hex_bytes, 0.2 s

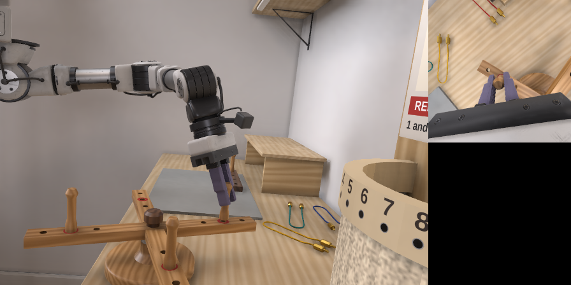R 42 199 586, 34 93 -16, -45 0 -90, 17. Base. Camera 331, 1 16 99, 100 -9 0

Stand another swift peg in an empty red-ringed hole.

7EB7FF835800800800FF2800800800
